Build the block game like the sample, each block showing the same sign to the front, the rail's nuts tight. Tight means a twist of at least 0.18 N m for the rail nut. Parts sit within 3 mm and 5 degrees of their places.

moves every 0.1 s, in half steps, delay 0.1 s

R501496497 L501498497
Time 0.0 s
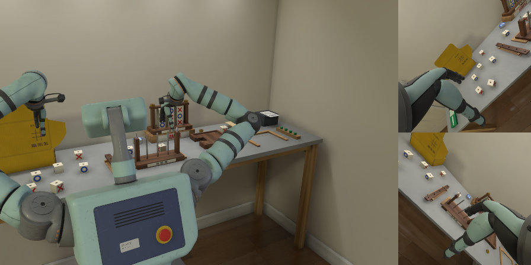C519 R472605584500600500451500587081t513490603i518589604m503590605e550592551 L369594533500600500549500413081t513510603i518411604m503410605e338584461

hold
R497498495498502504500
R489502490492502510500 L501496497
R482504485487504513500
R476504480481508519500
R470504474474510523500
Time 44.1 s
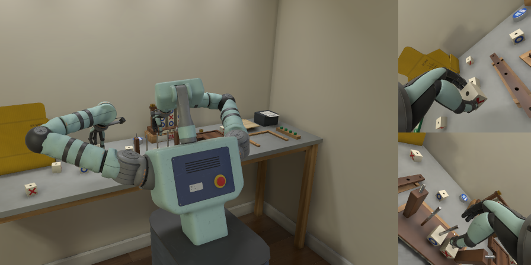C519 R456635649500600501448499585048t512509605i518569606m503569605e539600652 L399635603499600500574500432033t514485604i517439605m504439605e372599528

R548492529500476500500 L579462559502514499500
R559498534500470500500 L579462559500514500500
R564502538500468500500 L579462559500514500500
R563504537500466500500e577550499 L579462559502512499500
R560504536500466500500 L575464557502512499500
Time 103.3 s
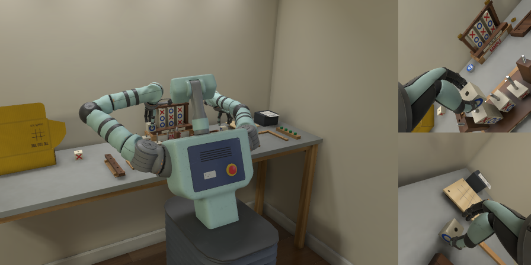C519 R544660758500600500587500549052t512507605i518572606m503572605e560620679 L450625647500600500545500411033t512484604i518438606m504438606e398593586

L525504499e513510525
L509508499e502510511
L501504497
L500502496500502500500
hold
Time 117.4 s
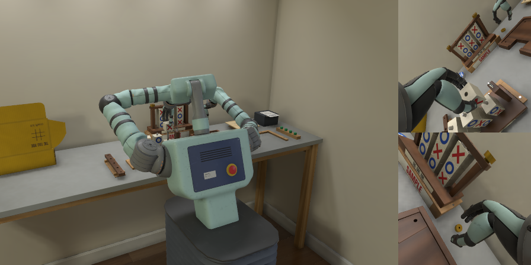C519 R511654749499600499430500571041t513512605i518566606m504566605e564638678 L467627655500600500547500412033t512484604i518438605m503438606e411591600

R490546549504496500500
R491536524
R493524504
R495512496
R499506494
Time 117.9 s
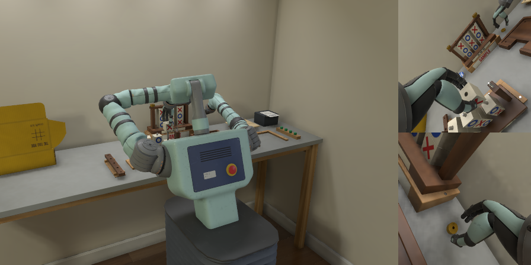C519 R510666759499600500428500570041t513512605i518566606m504566605e556638679 L467627655500600500547500412033t512484604i518438605m503438606e412591600

R499500494500498500500
hold
hold
Lt502489498
hold
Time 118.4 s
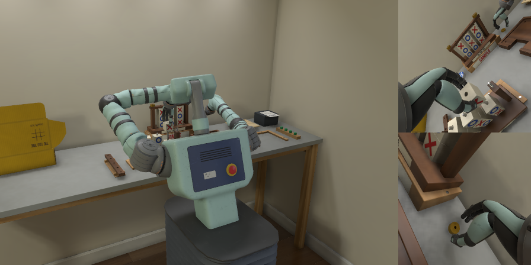C519 R509667759499600500427500569041t513512605i518566606m504566605e556638679 L467627655500600500547500412033t512484604i518438605m503438606e411591600

R500496496
hold
hold
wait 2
R497494492 L497498495
R496494490
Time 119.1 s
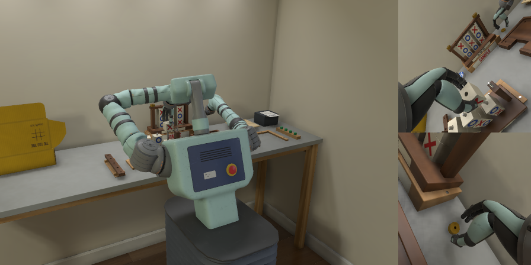C519 R509667759499600500427500569041t513512605i518566606m504566605e556638679 L467627655500600500547500412033t513484604i518438605m503438605e411591599

L497498495
hold
hold
L498498497
L498502497t500489498m500505498
L498508497
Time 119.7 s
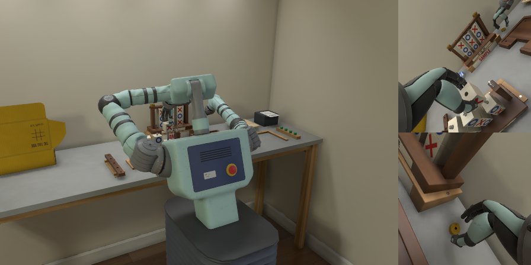C519 R509667759499600500428500569041t513512605i518566606m504566605e556638679 L466628655500600500547500412033t513484604i518438605m503438605e411591599

L500510496
L500506496
hold
hold
hold
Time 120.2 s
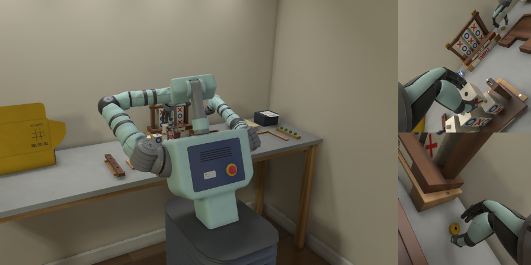C519 R509667759499600500428500569041t513512605i518566606m504566605e556638679 L466630654500600500547500412033t513484604i518438605m503438605e410592600

L499510498
L499526498
L501536497
L501538497500502500500t499489498
L500530496
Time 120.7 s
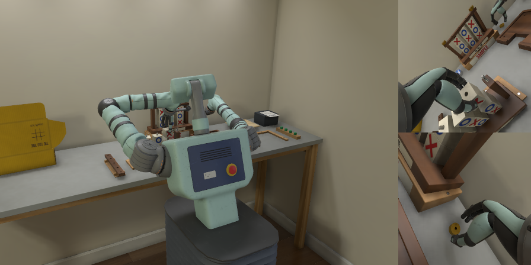C519 R509667759499600500428500569041t513512605i518566606m504566605e556638679 L466638655500600500546500411033t513484604i518438605m503438605e409596601

L500518496
L498510497e497520507
L498504497t500492499i500505499m500504499e497520507
Lt500497500i500502500m500501500
Lt500501500i500499500m500499500
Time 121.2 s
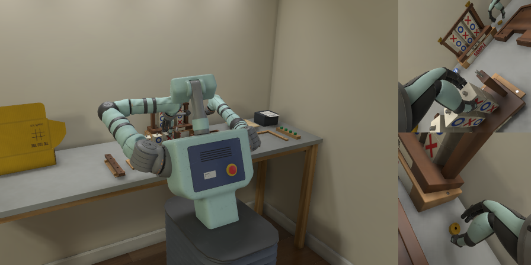C519 R509667759499600500428500569041t513512605i518566606m504566605e556638679 L466641654500600500546500411034t512485604i518438605m503438605e409599602

Lt500501500i500498500
Lt500501500i500498500m500498500
Lt500502500i500497500m500497500
Lt500505500i500495500m500494500
hold
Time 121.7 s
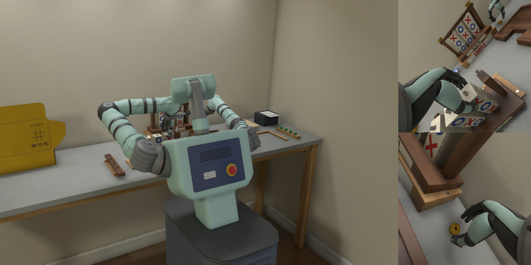C519 R509667759499600500428500569041t513512605i518566606m504566605e556638679 L466641654500600500546500411042t512488605i518434605m503434605e409599602

Li500497500
hold
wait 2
L501494497
L501482497
L498468497t501499500
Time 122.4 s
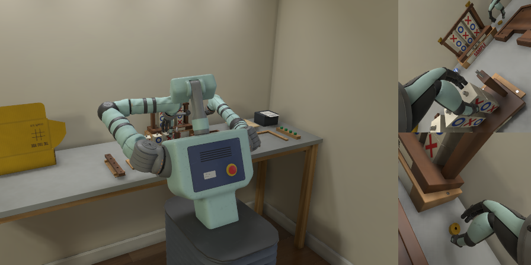C519 R509667759499600500428500569041t513512605i518566606m504566605e556638679 L466640654500600500546500411048t512491605i518431605m503431605e409598602

L493458497500506500500t501494500i500503500m501502500
L486456497500514500500t500498500i500502500
L470466497500520500500t500496500i500503500
L452480499500526500500t500501500i499500500
L439496500500530500500i500499500
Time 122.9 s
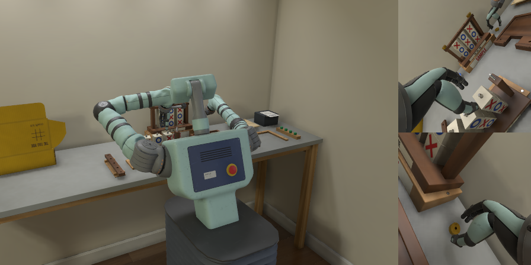C519 R509667759499600500427500569041t513512605i518566606m504566605e556638679 L460631655500600500532500405042t513487605i518433605m504432605e402600596

L433510499500534500500i500499500e444576466
L435516498500536500500e447584464
L438520498500536500500
R501496494 L441522496500536500500
L442522494501536502500
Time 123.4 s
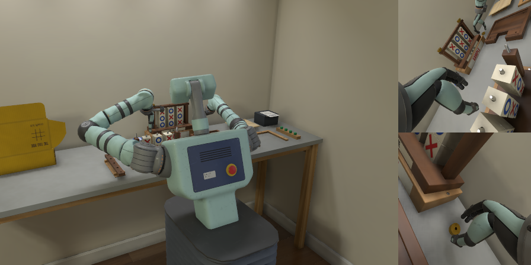C519 R509667759499600500427500569041t513512605i518566606m504566605e557638679 L442636655501600500498500400043t513488605i518433605m504432605e389619586

L445522487501536502500
L447522483500536500500
L448522480500536500500
L450524477500536500500
L454524472500536500500
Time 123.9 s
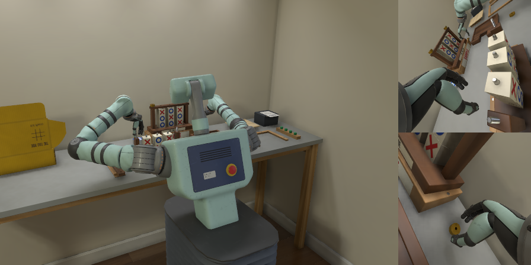C519 R509666759499600500427500569041t513512605i518566606m504566605e557638679 L427643650500600500464500407043t513488605i518433605m504432605e383632573

L456524466500536500500e492538465
L459522460499536503500e493536466
L459522457499536503500e495528465
L463524455500536500500
L465524451500536500500
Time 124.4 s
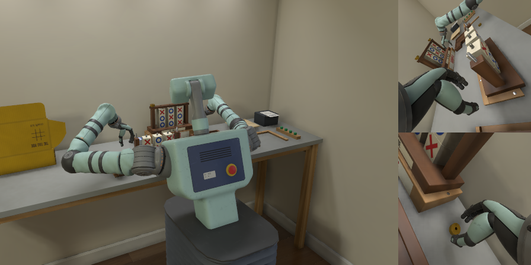C519 R509666759499600500427500569041t513512605i518566606m504566605e556638679 L415651639500600501434501424043t513489605i518433605m504432605e381640561

L463526448498536501500
L461526449498536501500
L466528453498532501500
L474528462498524501500
L485524476498516501500
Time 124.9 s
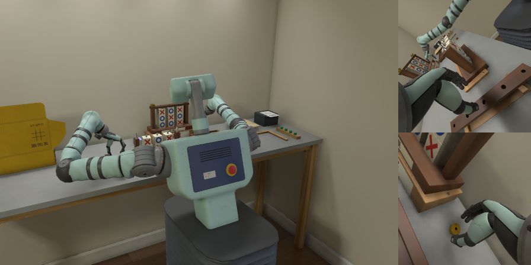C519 R509666759500600500427500569041t513512605i518566606m504566605e556638679 L405659627500600501415501448043t513489605i518433605m504432605e380643550

L493520488498508501500
L500512496
L502506499
hold
hold
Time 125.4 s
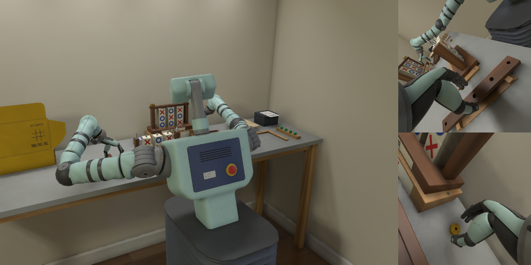C519 R509666759500600500427500569041t513512605i518566606m504566605e556638679 L404663625500600500413500451043t513489605i518433605m504432605e380645549

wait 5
L503498498500502500500
hold
L502496499
hold
hold
L501510497500498500500
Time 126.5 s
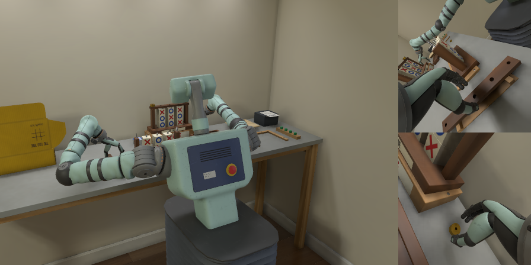C519 R509666759500600500428500569041t513512605i518566606m504566605e556638679 L405663625500600500412500452043t513489605i518433605m504432605e380645549

L501522497
L501522497
L501518497t500497500i500503500m500503500
L502510499t500492500i500508500m500508500
L502504499t500488500i500512500m500512500
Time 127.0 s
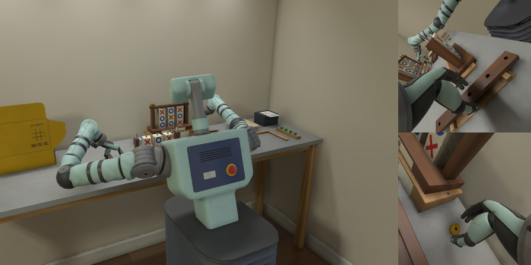C519 R509666759500600500428500569041t513512605i518566606m504566605e556638679 L404668625500600500413500451040t513487605i518434605m504434605e381649548

Lt500488500i500512500m500512500
L501498497t500489500i500511500m500511500
Lt500498499i500501499m500499499
Lt501493497i500502498m500499498
L499488498t501489496i500504498m500501498
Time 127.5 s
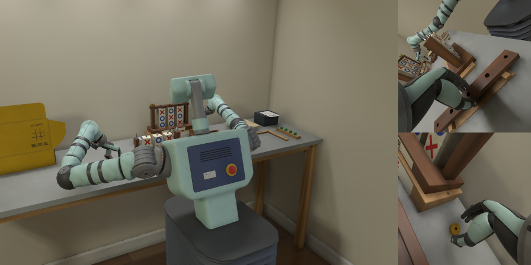C519 R509666759500600500428500569041t513512605i518566606m504566605e556638679 L405669625500600500413500451025t513481605i518443606m504443606e381649548

L502474499e499494510
L503462498500494500500t501490498i499508498m500505499e497488507
L503450498500486500500e495478503
L501436497500476500500
L499424498501468502500
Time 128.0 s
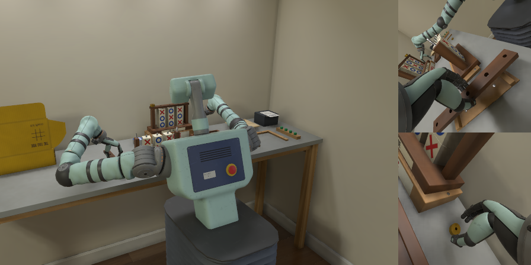C519 R509666759500600500428500569041t513512605i518566606m504566605e556638679 L405660625500600499417500444024t513479604i517443605m504443605e380642547

L501420497501464502500
L502422496502464499500
L502426496501464497500
L502432496500464500500
L505442492500468500500
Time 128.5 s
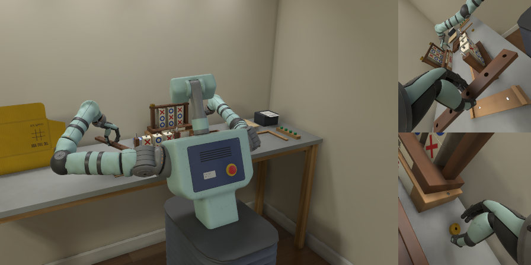C519 R509666759500600500428500569041t513512605i518566606m504566605e556638679 L404639625500600500441500419024t513479604i517443605m504443605e379627544

L509454492500472500500
L524468501500474500500
L541480510502472499500
L552486520502468499500
L559488523500464500500
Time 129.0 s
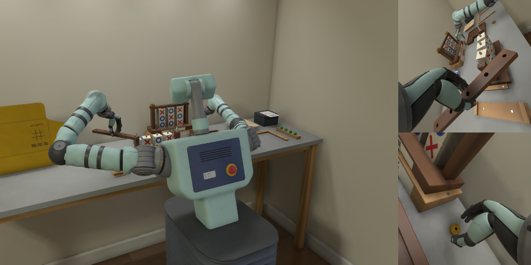C519 R509666759500600500428500569041t513512605i518566606m504566605e556638679 L411630626500600500466500406024t513479604i517443605m504443605e379619545

L561490526500462500500
L561490526502462499500
L561490526502464499500
L562492528500462500500t500489498m500503499
L565492528500462500500
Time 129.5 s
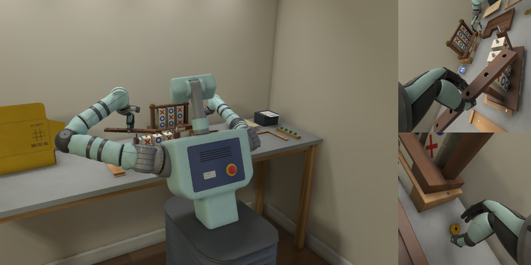C519 R509666759500600500428500569041t513512605i518566606m504566605e556638679 L428628634500600500502500400024t513479604i517443605m504443605e382611563

L566490527502462499500e533464583
L567490529502462499500e539460582
L568490531502462499500e550450582
L565492528502466499500
L557498524502472499500
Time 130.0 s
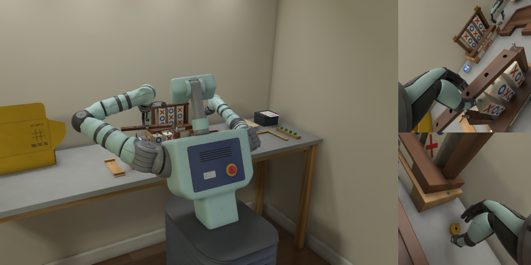C519 R509666759500600500428500569041t513512605i518566606m504566605e556638679 L446627643500600499537500407024t513479605i517443605m504443605e394597584

L540506515502480499500
L521508508502488499500
L507508500
L501506497
hold
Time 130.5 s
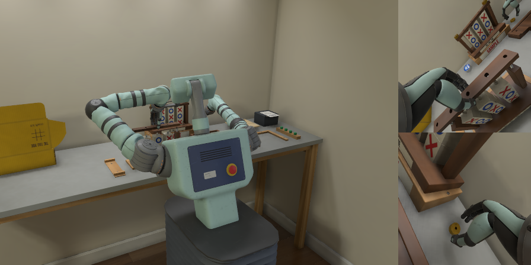C519 R509667759499600500427500569041t513512605i518566606m504566605e556638679 L454629647500600500549500413024t513479605i517443605m504443605e400593590

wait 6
L500498496
hold
hold
hold
L499500498
L500504500
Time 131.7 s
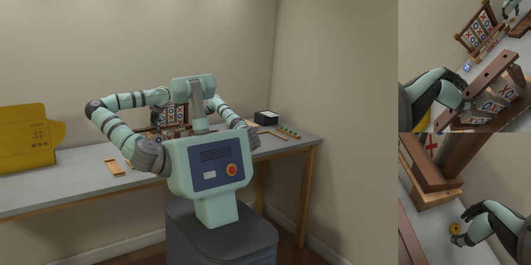C519 R509667759499600500428500569041t513512605i518566606m504566605e556638679 L453630647500600500549500413024t513479605i517443605m504443605e400594590

L502506499
L501506497
L501504497
L499504498
L499502498
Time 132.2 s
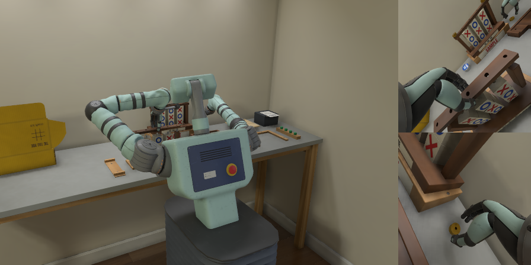C519 R509667759499600500427500569041t513512605i518566606m504566605e556638679 L454632647500600500549500413024t513479605i517443605m504443605e400595590

hold
hold
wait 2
R500508496 L501506497500502500500
R500520496 L501514497
R500520496 L501518497
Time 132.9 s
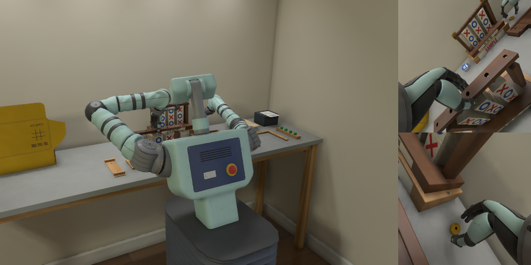C519 R509668759500600500427500569041t513512605i518566606m504566605e556639678 L454634647500600500548500412024t513479605i517443605m504443605e399596591

R500514496t500502500i500496500m500497500 L501516497t500492498i500505499m500503499
R501508494t500508500i500491500m500491500 L500508496t500497500i500502500m500501500
R501502494t500511500i500487500m500488500 Lt500501500i500499500m500499500
Rt500511500i500488500m500488500 L501498497t500501500i500499500m500499500
Rt500510500i500493500m500494500 L501496497t500502500i500498500m500498500
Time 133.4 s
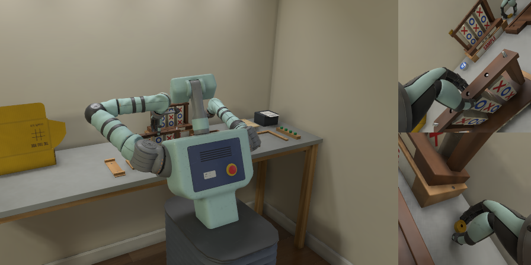C519 R509672759499600500428500569023t513520605i518556606m504556606e557641678 L454637647500600500548500412026t512481605i517442605m504442605e399598591

Rt500501499i500497499 L499484498t500502500i500498500m500497500
Rt501505498i499495498m500499499 L499472498t500505500i500495500m500494500
R500486496t502509497i499492497m500498498 L502466499500502500500t500506500i500494500m500494500e504498502
R500472493t502513496i499491497m500497498 L506464501500506500500t500504500
R498460478500494500500t502512497 L515470509500510500500
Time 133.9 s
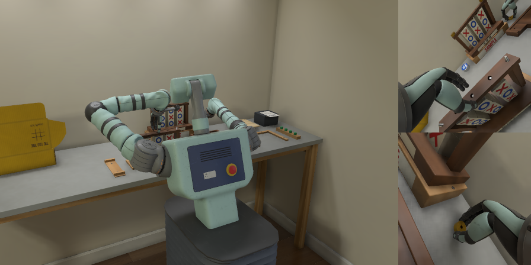C519 R509671759499600500427500569020t512521604i518554606m503553605e557640678 L454631648500600500547500412038t512486605i517436605m504435606e400596591

R494450459500488500500t501512497 L526478519500516500500
R491442440500482500500t501511498 L534486528500524500500
R487438421500474500500 L541488536502530499500
R482436414500470500500 L542492538502532499500
R476432416498470501500 L542494538502532499500
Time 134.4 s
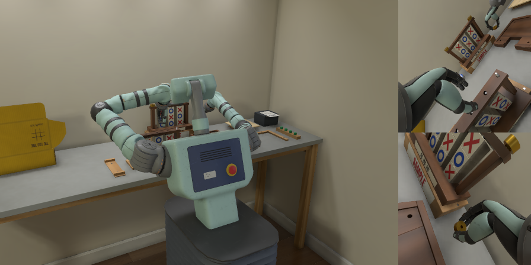C519 R506657744500600501417499556020t512521604i518554606m503553605e566641678 L463627656500600499527499404040t512487605i517435605m504434606e405600599

R463428424498468501500 L541496536502530499500e528542541
R451424436497468499500 L539496532502526499500e529542539
R441420450497468499500 L530496526502518499500
R435418460498470501500 L520496518502512499500
R434424470500474500500 L510496505
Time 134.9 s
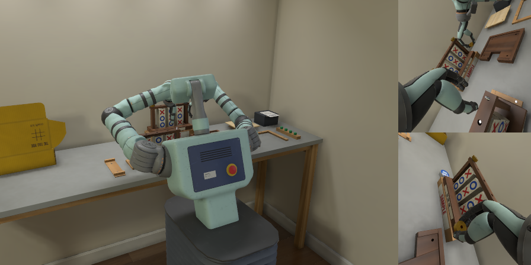C519 R494637727500600500404500529020t512521605i518554606m503553605e558631679 L473627666500600499504499400040t512487605i517435605m504434606e412607608

R438432480500478500500 L503496498501502502500
R451446486500484500500
R468464489500490500500
R484480493501494502500
hold
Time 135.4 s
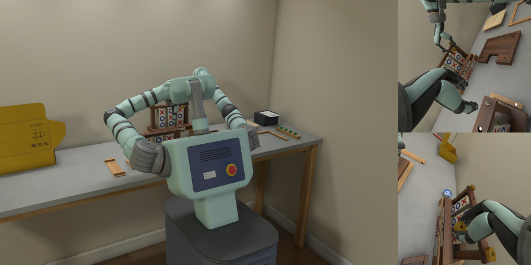C519 R481623724500600499401500513020t512521605i518554606m503553605e544619678 L474626666500600500502500400040t512487605i517435605m504434606e413607608

R501496497
hold
hold
B495494500
B485484500
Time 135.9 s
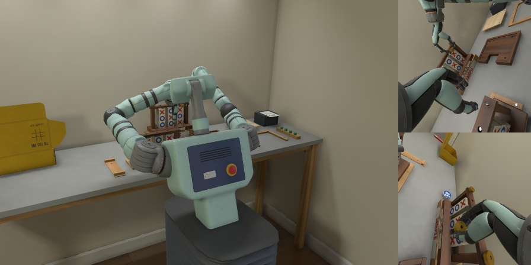C519 R480623724500600500401500512020t512521605i518554606m503553605e545619678 L474626666500600500502500400040t512487605i517435605m504434606e414607608

B475473500
B468466500
B463461500
B462459500
B464461500
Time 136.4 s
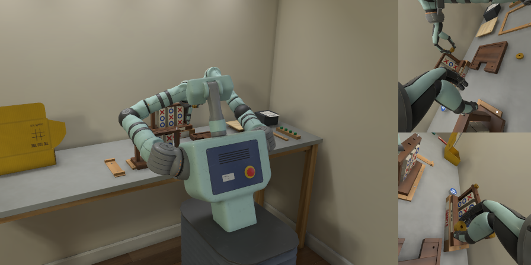C519 R504622717499600500401499512020t512521605i518554606m503553605e571619671 L498626660499600500502500400040t512487605i517435605m504434606e439607602

Rt502512497m500498500 B469467500
B477475500
B487485500
hold
hold
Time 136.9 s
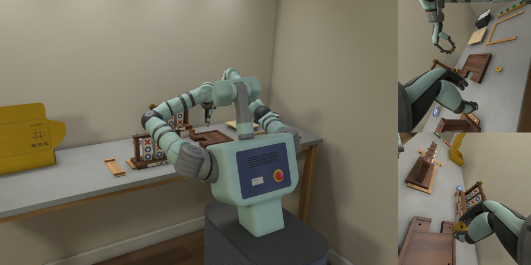C519 R523622713499600500401499512019t512521604i518554606m503553605e585619667 L516626655499600500502500400040t512487605i517435605m504434606e454608598

hold
hold
hold
hold
hold
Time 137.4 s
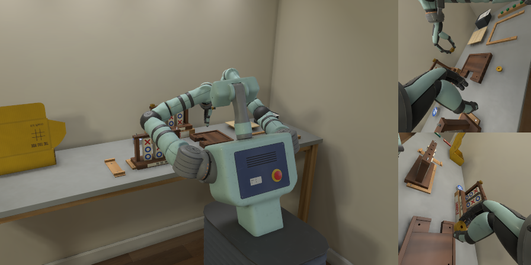C519 R522623713499600500401499512019t512521604i518554606m503553605e586619668 L516626656499600500502500400040t512487605i517435605m504434606e454607598

hold
L507508507500506500500i500499500
L519522516500512500500
L533538527500520500500
R502496496 L540550539502528499500
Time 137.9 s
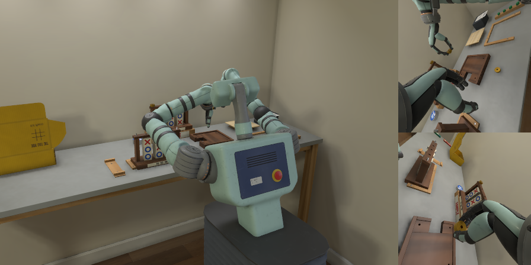C519 R522623713499600500401500512019t512521604i518554606m503553605e585619668 L518630659499600499496499400040t512487605i517434605m504434606e457613601

L543556544502534499500
L545558545500536500500
L546558544502536499500
L545558543502536499500
L546558544502536499500
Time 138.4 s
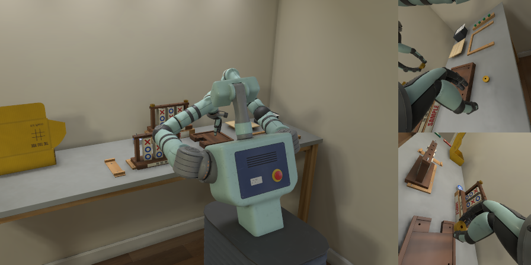C519 R522623713499600500401500512019t512521604i518554606m503553605e586619668 L530647672499600499464499407040t512487605i517434605m504434606e469630608

L546560544502536499500
L539556540502532499500
L532550532504526500500
L519538516503516498500
L508526505502508499500
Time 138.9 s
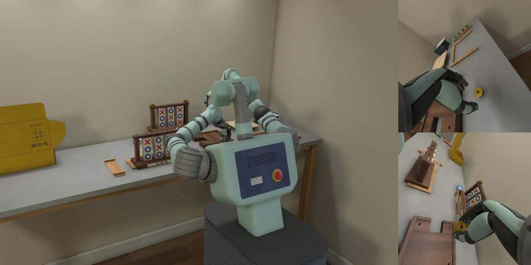C519 R522623713499600500401499512019t512521604i518554606m503553605e586619668 L541663683499600500439499421040t512487605i517434605m504434606e482639611

L502514499
L501506497
hold
hold
hold
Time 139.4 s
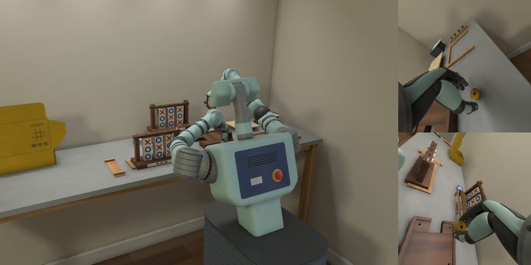C519 R522623713499600500401499512019t512521604i518554606m503553605e586619668 L542667684500600500437500422040t512487605i517434605m504434606e482640611

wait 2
L504508495
L507520496
L505520497
L502516496t500496500i500503500m500503500
L500510496t500491500i500508500m500509500
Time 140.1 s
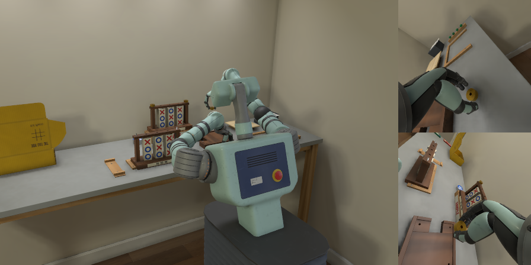C519 R522623713499600500401499512019t512521604i518554606m503553605e586619668 L543671684500600500437500422040t512487605i517434605m504434606e483643610

L500504496t500487500i500512500m500512500
Lt500488500i500513500m500513500
Lt501497499i500503499m500502499
Lt501493498i500503499m500500499
L499496498t501488496i500505498m500501498
